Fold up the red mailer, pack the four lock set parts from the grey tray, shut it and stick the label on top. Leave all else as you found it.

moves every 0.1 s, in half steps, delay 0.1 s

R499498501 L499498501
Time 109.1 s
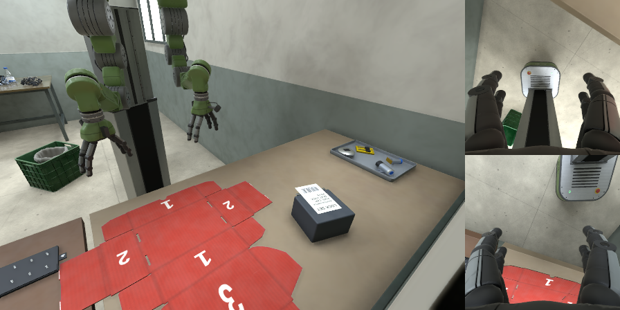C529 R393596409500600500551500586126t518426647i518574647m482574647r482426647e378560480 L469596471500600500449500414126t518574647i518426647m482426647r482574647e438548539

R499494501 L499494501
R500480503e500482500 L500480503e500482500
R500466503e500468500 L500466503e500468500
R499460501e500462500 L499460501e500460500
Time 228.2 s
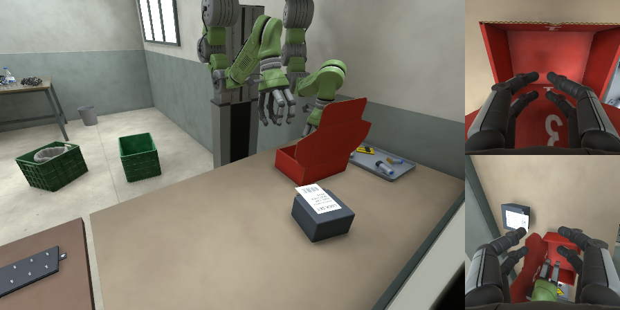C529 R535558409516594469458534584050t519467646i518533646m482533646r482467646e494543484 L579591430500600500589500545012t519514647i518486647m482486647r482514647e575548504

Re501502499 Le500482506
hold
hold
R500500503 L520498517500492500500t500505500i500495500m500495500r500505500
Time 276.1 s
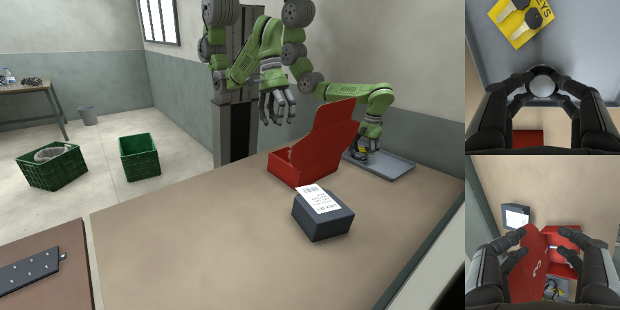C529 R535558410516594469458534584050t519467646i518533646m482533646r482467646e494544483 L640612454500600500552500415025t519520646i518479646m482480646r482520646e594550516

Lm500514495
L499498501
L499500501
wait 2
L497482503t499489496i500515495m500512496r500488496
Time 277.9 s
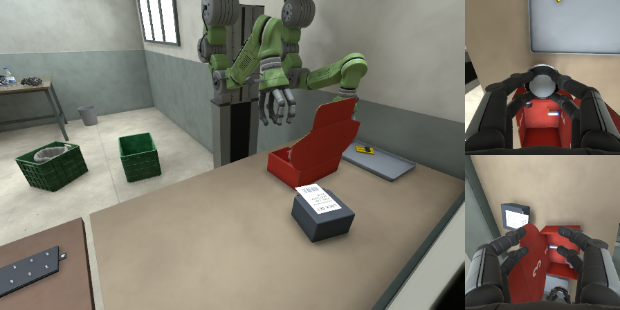C529 R535558410516594469458534584050t519467646i518533646m482533646r482467646e494544483 L607588456501600500553500415024t519520646i518479646m482481645r482519645e580547525

L401500435
L404500437499498501500
L408502442
L408502442
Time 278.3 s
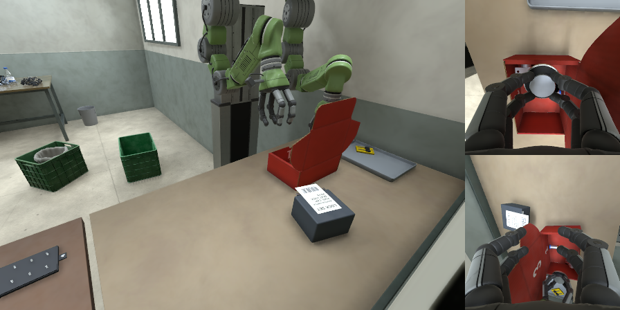C529 R535558409516594469458534584050t519467646i518533646m482533646r482467646e494544483 L587588442500600501554501416024t519520646i518479646m482481645r482519645e577546515

L408504442
L410508440t499488496i501518493m501514495r501486495
L415514443
L435532457497498500500i501518493m501514495r501486495
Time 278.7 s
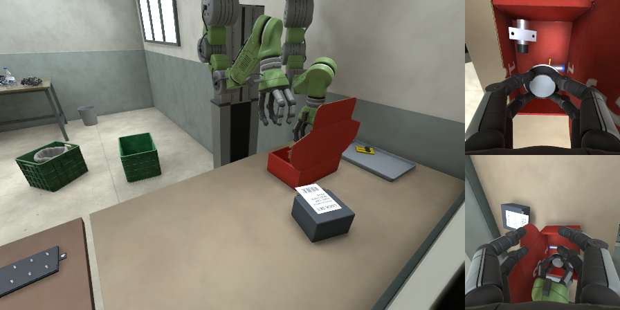C529 R535558409516594469458534584050t519467646i518533646m482533646r482467646e494544483 L568589429500600501554501416024t519520646i518479646m482481645r482519645e572545503

L460554474i501518493m501514495r501486495
L483572491i501518493m501514495r501486495
L496574499i501518493m501514495r501486495
L501562504i501518493m501514495r501486495
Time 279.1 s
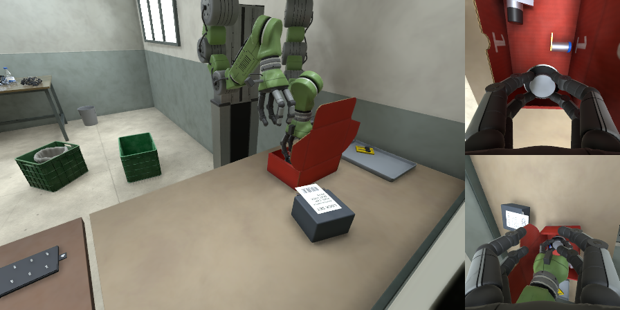C529 R535558409516594469458534584050t519467646i518533646m482533646r482467646e494544483 L558600422501600501555500417024t519520646i518479646m482481645r482519645e568546498

L503546503i502518493m502514495r502486495
L501532501i502518493m502514495r502486495
L500524503499500501500i502518493m502514495r502486495
L500512503i502518493m502514495r502486495
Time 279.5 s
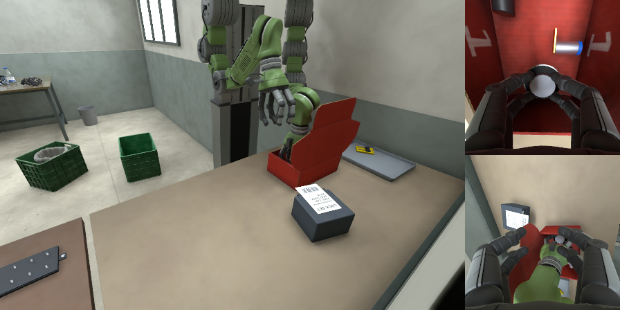C529 R535558409516594469458534584050t519467646i518533646m482533646r482467646e494544483 L558611422501600500555500417024t519520646i518479646m482481645r482519645e568548498

Li502518493m502514495r502486495
L501498501i502518493m502514495r502486495
Li502518493m502514495r502486495
Lt499491497i501514495m501511496r501489497
Lt500497499i501505499m501504499r501496499
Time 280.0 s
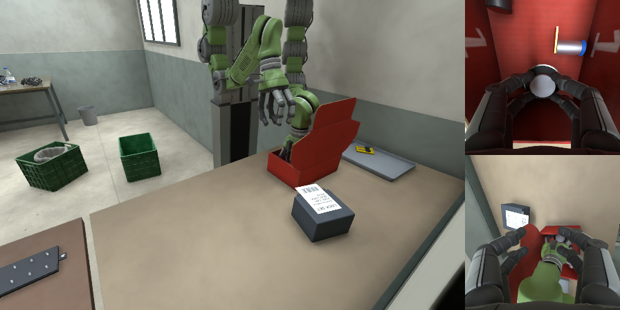C529 R535558409516594470458534584050t519467646i518533646m482533646r482467646e494544483 L558613422500600500555500417024t519520646i518479646m482481645r482519645e568549499

Lt500501500i500499500m500499500r500501500
L500500503t500501500i500499500
Lt500502500i500498500m500498500r500501500
Lt500502500i500498500m500498500r500502500
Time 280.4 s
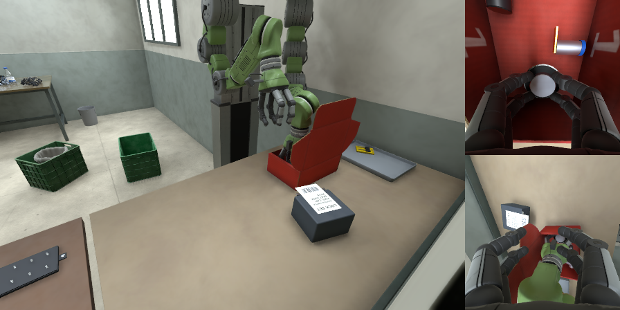C529 R535558409516594470458534584050t519467646i518533646m482533646r482467646e494544483 L558612422500600500555500417028t519522646i518478646m482479646r482521646e568549499

Lt500506500i500494500m500494500r500506500
Lt499511500i500488500m500489500r500512500
Lt499513500i500487500
Lt499510500i500488501m500493501r500506501
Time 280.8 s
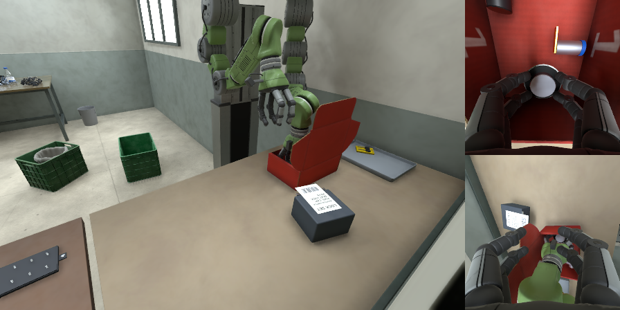C529 R535558409516594470458534584050t519467646i518533646m482533646r482467646e494544483 L558613422500600500555500417048t519532646i518468646m482470646r482531646e568549499

Lt500502501i500495501m500496501r500503501
Lt500498500i500501500
Lt500497500i500504500r500499500
Lr500499500
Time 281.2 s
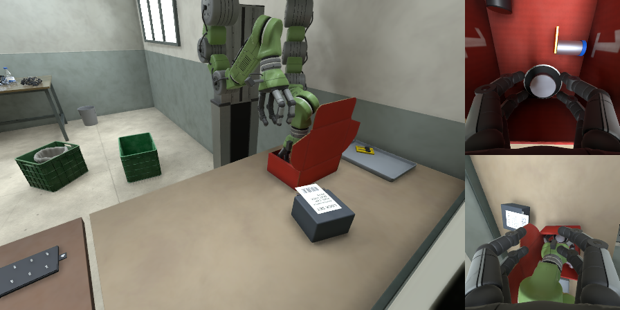C529 R535558409516594470458534584050t519467646i518533646m482533646r482467646e494544483 L558613422500600500555500417054t519534647i518464647m482467647r482534647e568549499

Lt500499500
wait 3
L500494503
L500478503
L503462503
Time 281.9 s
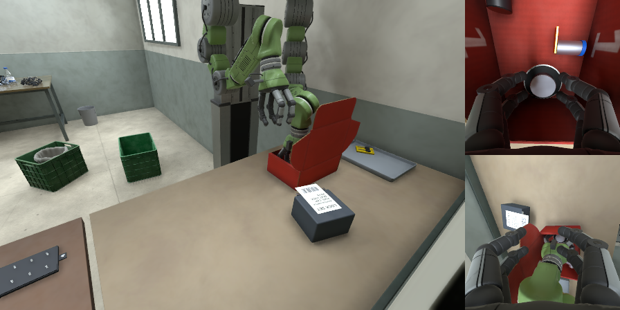C529 R535558409516594470458534584050t519467646i518533646m482533646r482467646e494544483 L558612422500600500555500417050t519533646i518467647m482467647r482533647e568548499

L506454506
L513452510
L531462523
L552474536
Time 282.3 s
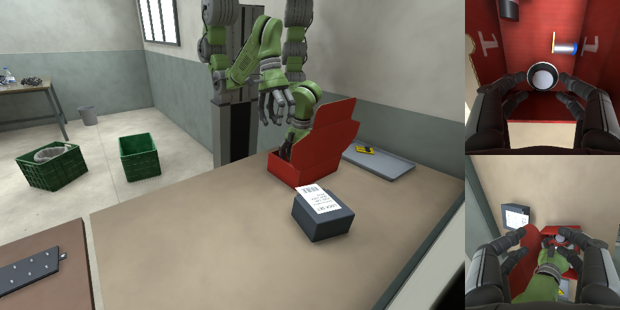C529 R535558409516594470458534584050t519467646i518533646m482533646r482467646e494544483 L560603423500600500555500417050t519533646i518467647m482467647r482533647e570548501

L566486547
L573492551
L578496553
L575498550
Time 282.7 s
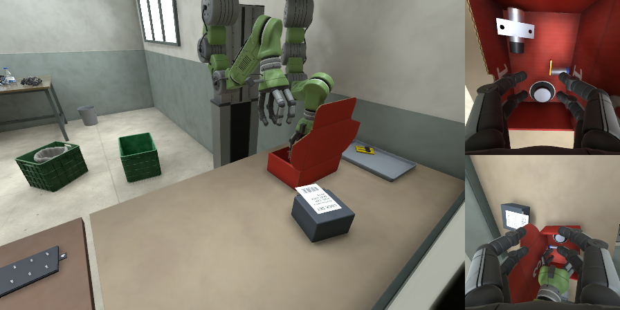C529 R535558409516594470458534584050t519467646i518533646m482533646r482467646e494544483 L572600431500600499555500417050t519533646i518467647m482467647r482533647e573550508

L559498540
L541498530
L521498516
hold
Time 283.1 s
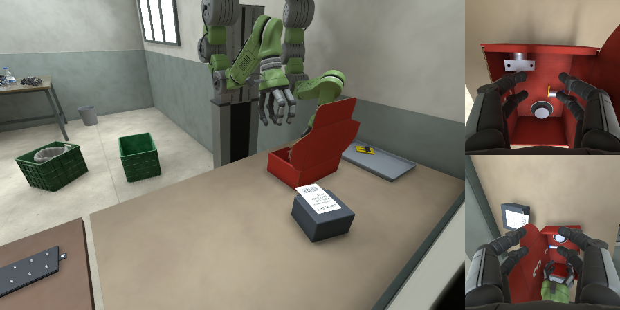C529 R535558410516594469458534584050t519467646i518533646m482533646r482467646e494544483 L585600440500600500555500417050t519533646i518467647m482467647r482533647e577552516

hold
L499500501
L500500503499500499500t500503500i500497500m500497500r500503500
L503506503492504494500
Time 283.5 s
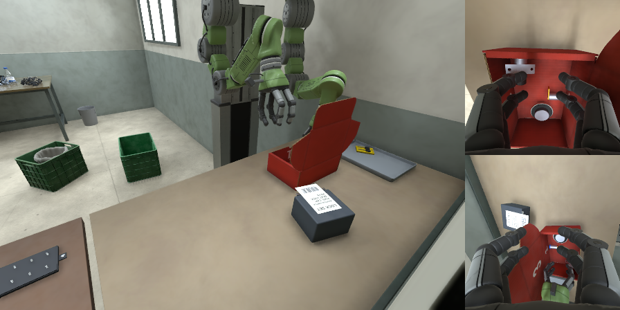C529 R535558409516594470458534584050t519467646i518533646m482533646r482467646e494544483 L586600440500600500555500417050t519533646i518467647m482467647r482533647e577552516

L507512501484506490500
L507520501479508484500
L508524500475510483500
L507528501480508486500
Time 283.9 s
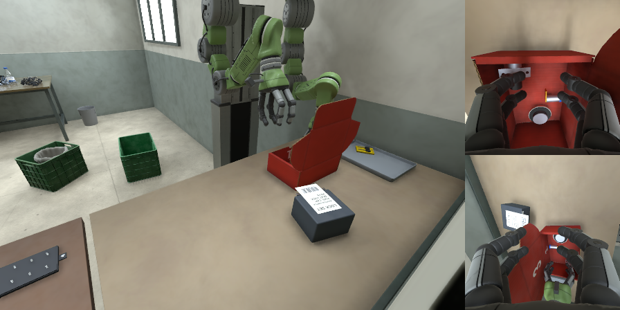C529 R535558409516594470458534584050t519467646i518533646m482533646r482467646e494544483 L587602440507599490552488415056t519536646i518464647m482464647r482535647e576555521

L504528501486504491500
L503524500
L501522501
L500518503
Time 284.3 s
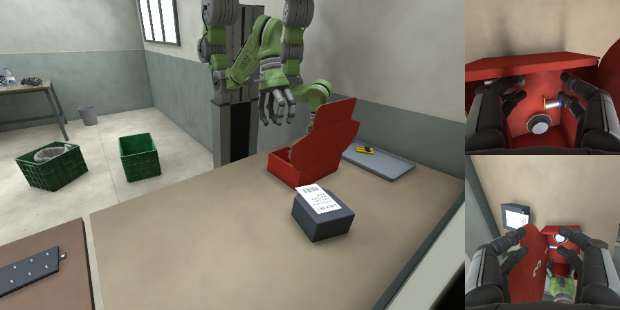C529 R535558410516594469458534584050t519467646i518533646m482533646r482467646e494544483 L588608439513597480547476415056t519536646i518464647m482464647r482535647e575558528

L500512503
hold
L500502503
hold
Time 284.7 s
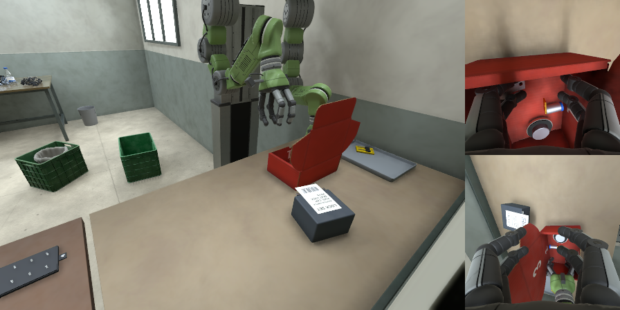C529 R535558409516594469458534584050t519467646i518533646m482533646r482467646e494544483 L588611439513597480547476415056t519536646i518464646m482464647r482535647e575558529

hold
L497502500
L496504499
L492504494
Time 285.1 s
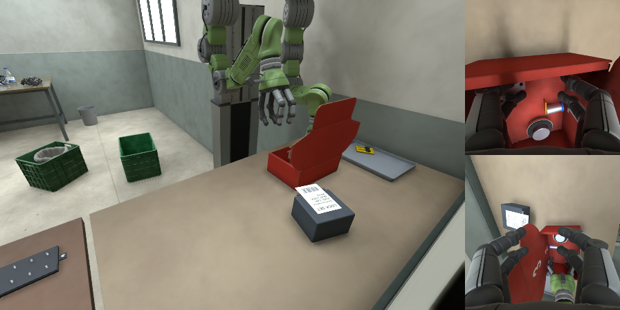C529 R535558410516594469458534584050t519467646i518533646m482533646r482467646e494544483 L588611439513597480547476415055t519536646i518465646m482464647r482535647e575558529

L484502490
L480502489i500499500
L480500489i500498500
L482498487
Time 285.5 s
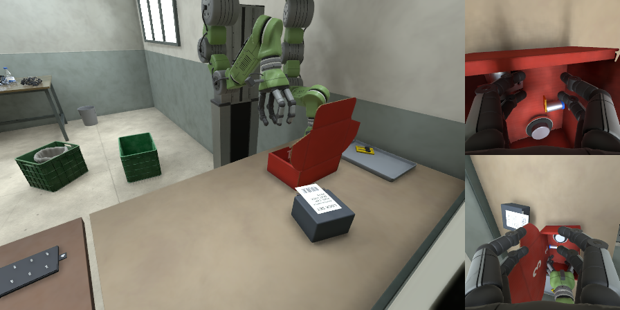C529 R535558409516594469458534584050t519467646i518533646m482533646r482467646e494544483 L585612437513597480547476415056t519536646i518464646m482464647r482535647e574558526

L482498487
hold
Li500500501
L499498501i500501500
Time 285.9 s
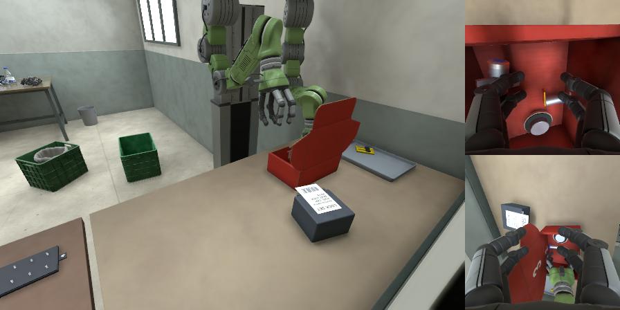C529 R535558409516594469458534584050t519467646i518533646m482533646r482467646e494544483 L582612435513597480547476415057t519536646i518463646m482464647r482535647e574558524

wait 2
L494500503
L487502501
L482502499
L480500494
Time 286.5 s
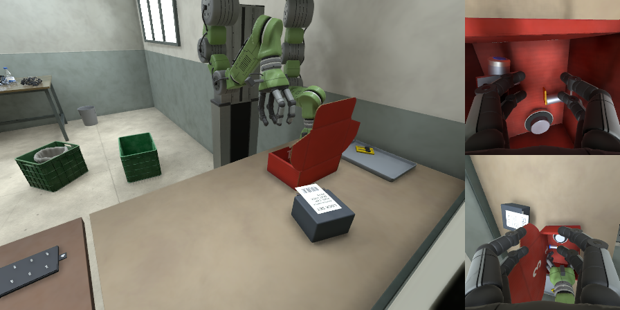C529 R535558409516594469458534584050t519467646i518533646m482533646r482467646e494544483 L581612435513597480547476415055t519536646i518465646m482464647r482535647e574558524

L480500491
L483496491
L493484493
L503468494
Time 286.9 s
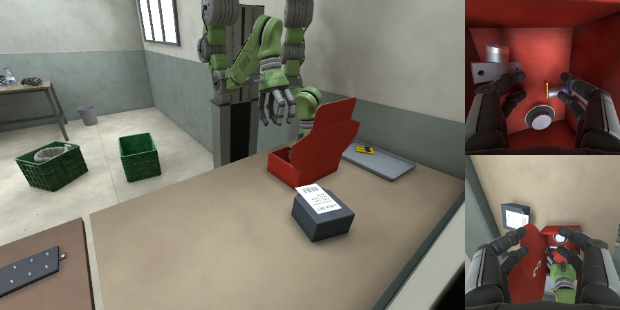C529 R535558409516594469458534584050t519467646i518533646m482533646r482467646e494544483 L577612433513597480547476415056t519536646i518464646m482464647r482535647e573557522

L507456501
L503450508
L496452518503504500500
L490458524504514499500
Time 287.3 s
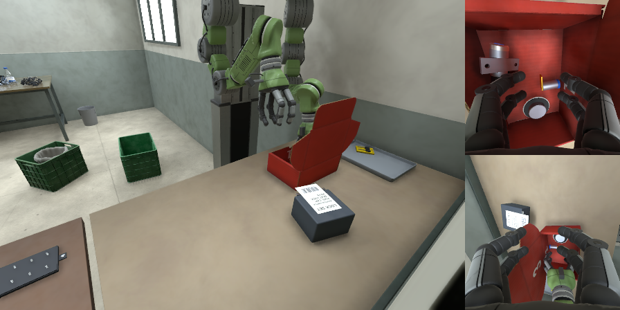C529 R535558409516594470458534584050t519467646i518533646m482533646r482467646e494544483 L578603433513597479547476415056t519536646i518464646m482464647r482535647e573556522

L493474521511534497500
L496488516518554496500
L496498513521568499500
L497502514521574501500
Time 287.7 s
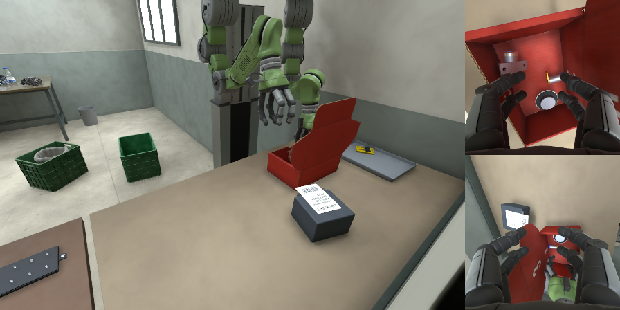C529 R535558410516594469458534584050t519467646i518533646m482533646r482467646e494544483 L576598436510598484526482405056t519536646i518464646m482464647r482535647e573554521

L497502517520574503500
L496502518518574504500
L494502517517576506500
L496502516517576509500
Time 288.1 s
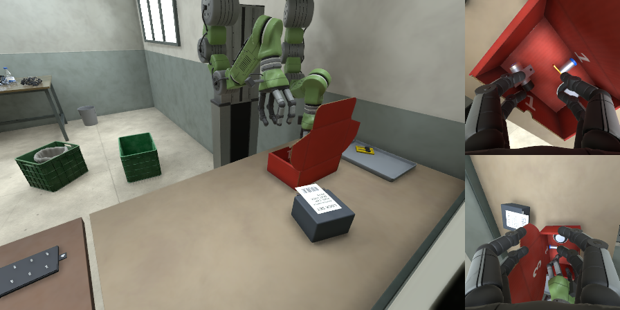C529 R535558409516594470458534584050t519467646i518533646m482533646r482467646e494544483 L575599440502600497467497406056t519536646i518464646m482464647r482535647e574550518

L496502516516576510500
L497504517513574513500
L497504514510566513500
L497502511507554513500
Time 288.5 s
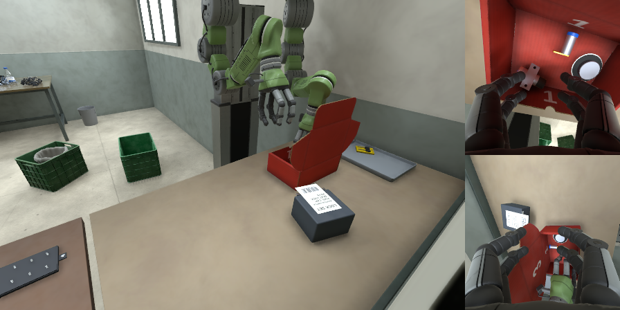C529 R535558409516594469458534584050t519467646i518533646m482533646r482467646e494544483 L574600443496600507427502432056t519536646i518464646m482464647r482535647e575547515

L497498508504538510500
L499498507503524506500
L500500506503512503500
hold
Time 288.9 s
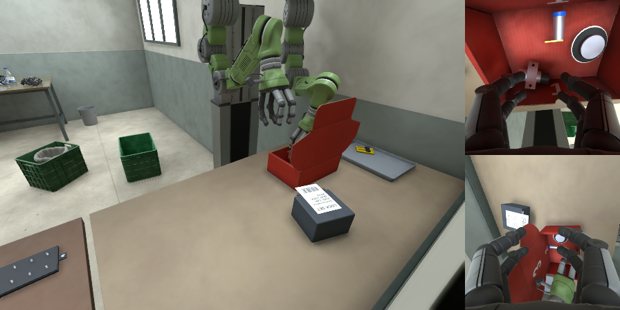C529 R535558409516594469458534584050t519467646i518533646m482533646r482467646e494544483 L573600445492599513410498456056t519536646i518464646m482464647r482535647e575545514

hold
hold
L499500501497500494500t500505500i500494500m500494500r500506500
L499502499494500489500t500511500i500488500m500489500r500512500
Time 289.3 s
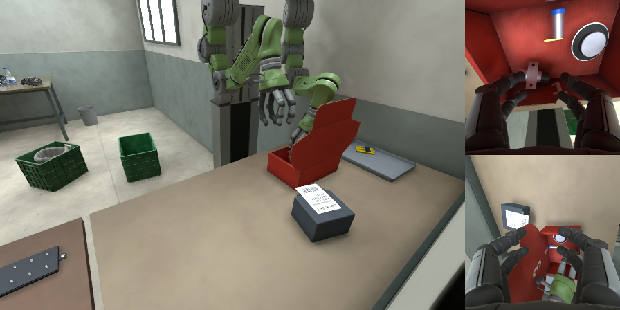C529 R535558409516594469458534584050t519467646i518533646m482533646r482467646e494544483 L573600445492599513409498458056t519536646i518464646m482464647r482536647e575545514

L499504499493500487500t500516500i500484500m500484500r500516500
L499504499494500489500t500518500i500482500m500482500r500518500
L500506500494500489500i500486500r500514500
L499506501494500489500i500492500
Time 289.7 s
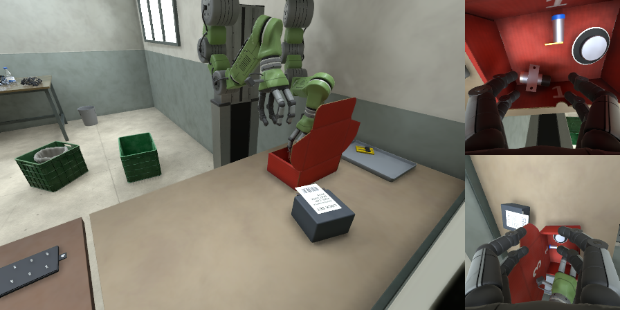C529 R535558410516594469458534584050t519467646i518533646m482533646r482467646e494544483 L573601444499600510409504458087t519552647i518449647m482449647r482551647e574546515

L499506501494502489500
L500506500494502489500
L500512500
L500518500m500499500
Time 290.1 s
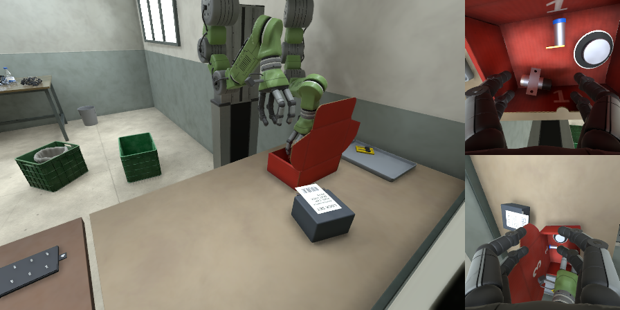C529 R535558409516594469458534584050t519467646i518533646m482533646r482467646e494544483 L574603444508599506410510459101t519559647i518441647m482442647r482559647e572548517

L501520501
L501520501
L501520504
L501518504
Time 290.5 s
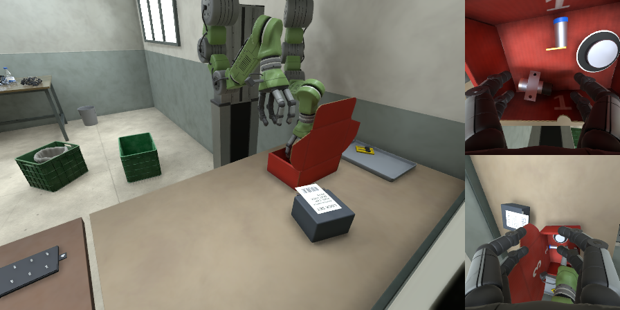C529 R535558409516594469458534584050t519467646i518533646m482533646r482467646e494544483 L574607443509599506410510459101t519559647i518441647m482441647r482559647e573549517

L501516504
L503514503
L503514503
L503512503
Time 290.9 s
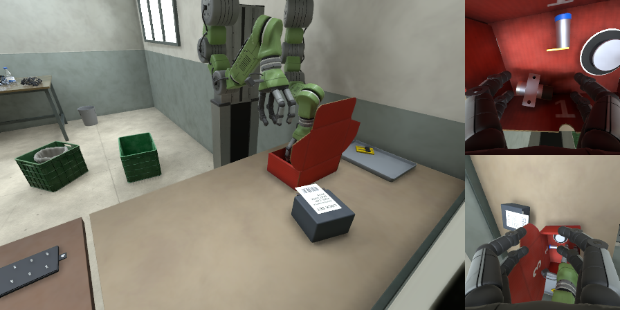C529 R535558409516594469458534584050t519467646i518533646m482533646r482467646e494544483 L574611444508599506410510459101t519559647i518441647m482441647r482559647e573550517

L501512501
L500512503
L500508503
hold
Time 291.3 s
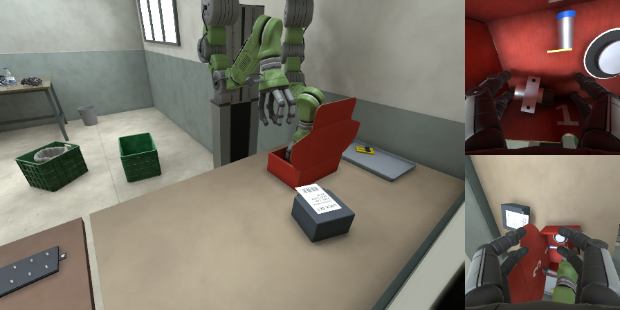C529 R535558409516594469458534584050t519467646i518533646m482533646r482467646e494544483 L575614444509599506410510459101t519559647i518441647m482441647r482559647e573551517

hold
hold
L499498501t500494500i500505500m500505500r500495500
L499498501499500501500t500489500i500511500m500510500r500490500
L497498500t500489500i500511500m500499500r500489500
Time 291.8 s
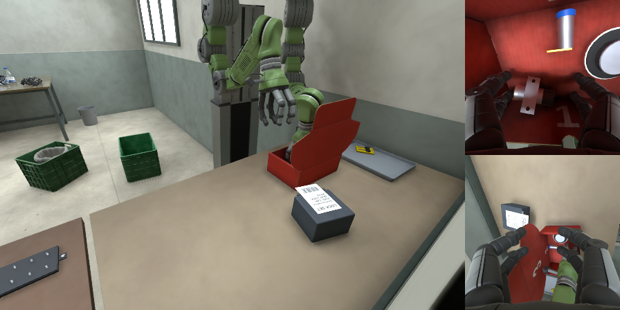C529 R535558409516594469458534584050t519467646i518533646m482533646r482467646e494544483 L574614444508599506410510459096t519556647i518444647m482442647r482557647e573551517

L497498500497502503500t500492500i500511500r500489500
L494498500i500511500r500489500
L496500501497502503500t500497500i500510500r500490500
L497500500499502504500t500496500i500505500r500495500
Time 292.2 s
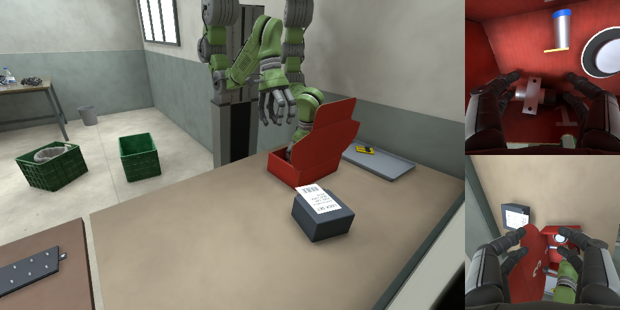C529 R535558409516594469458534584050t519467646i518533646m482533646r482467646e494544483 L574614443507600504409508459072t519546647i518457647m482441647r482543647e573551518

L497500500499502504500t500494500i500503500r500496500
L496498499497502503500t500503500m500501500r500499500
L494498500497502503500t500497500i500511499m500513501r500488499
L496500501499502504500t500488499i500525495m500527500r500475495
